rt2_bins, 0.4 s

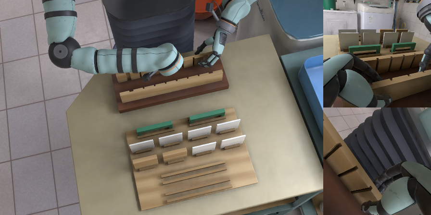R 329 0 59, 6 17 -98, -100 -6 -7, 25, tips 13 20 105, 18 57 106, 3 58 105. L 332 109 61, 1 -77 -64, -100 0 -2, 24, tips 12 -20 104, 14 -57 105, 3 -57 105. Base. Camera 974 -102 1232, -39 4 -92, 22 97 -5

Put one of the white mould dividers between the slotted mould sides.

0 128 129 133 128 128 128 171 128 128 128 128 127 128 129 127 128 128 128 132 128 128 128 173 128 128 128 129 128 128 128 128 128 128 128 128
